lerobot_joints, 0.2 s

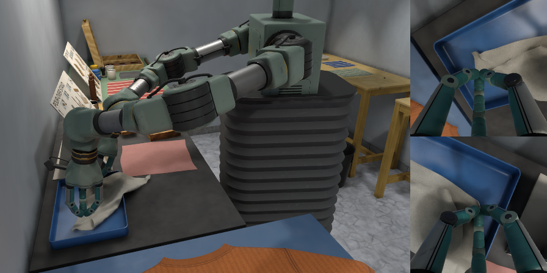R joints 76 -13 -100 49 -131 63 -43, 625 178 41, 40 24 -89, 17 -97 -18, 0, tips 0 -7 147, 9 6 148, -6 4 147. L joints 85 47 -103 77 -119 78 -60, 597 369 61, 16 4 -99, 34 -94 1, 0, tips 0 9 146, 6 -3 147, -7 -3 147. Torso joints 366. Base. Camera 307 1110 607, -3 -91 -42, -100 4 -1
{"right_j1.pos": 76.4, "right_j2.pos": -12.7, "right_j3.pos": -100.0, "right_j4.pos": 49.0, "right_j5.pos": -131.2, "right_j6.pos": 62.8, "right_j7.pos": -42.7, "right_grip.pos": 0, "right_thumb_x.pos": 0.0, "right_thumb_y.pos": -7.0, "right_thumb_z.pos": 147.5, "right_index_x.pos": 8.6, "right_index_y.pos": 5.6, "right_index_z.pos": 148.1, "right_middle_x.pos": -5.8, "right_middle_y.pos": 3.5, "right_middle_z.pos": 146.5, "left_j1.pos": 84.8, "left_j2.pos": 46.9, "left_j3.pos": -102.7, "left_j4.pos": 76.5, "left_j5.pos": -119.4, "left_j6.pos": 78.5, "left_j7.pos": -59.8, "left_grip.pos": 0, "left_thumb_x.pos": 0.0, "left_thumb_y.pos": 9.5, "left_thumb_z.pos": 145.6, "left_index_x.pos": 6.2, "left_index_y.pos": -2.9, "left_index_z.pos": 147.1, "left_middle_x.pos": -7.3, "left_middle_y.pos": -2.9, "left_middle_z.pos": 146.5, "t1.pos": 365.8, "forward.pos": 0.0, "left.pos": 0.0, "turn_left.pos": 0.0}

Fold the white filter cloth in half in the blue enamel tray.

{"right_j1.pos": 76.4, "right_j2.pos": -12.7, "right_j3.pos": -99.9, "right_j4.pos": 48.9, "right_j5.pos": -131.1, "right_j6.pos": 62.8, "right_j7.pos": -42.7, "right_grip.pos": 3, "right_thumb_x.pos": 0.0, "right_thumb_y.pos": 7.4, "right_thumb_z.pos": 139.7, "right_index_x.pos": -10.6, "right_index_y.pos": -5.5, "right_index_z.pos": 135.3, "right_middle_x.pos": 9.2, "right_middle_y.pos": -5.8, "right_middle_z.pos": 136.0, "left_j1.pos": 83.6, "left_j2.pos": 45.2, "left_j3.pos": -100.6, "left_j4.pos": 72.4, "left_j5.pos": -118.2, "left_j6.pos": 80.8, "left_j7.pos": -48.9, "left_grip.pos": 26, "left_thumb_x.pos": 0.0, "left_thumb_y.pos": 28.4, "left_thumb_z.pos": 146.7, "left_index_x.pos": 24.4, "left_index_y.pos": -13.0, "left_index_z.pos": 147.0, "left_middle_x.pos": -24.5, "left_middle_y.pos": -13.5, "left_middle_z.pos": 146.9, "t1.pos": 365.8, "forward.pos": -0.1, "left.pos": 0.0, "turn_left.pos": 0.0}
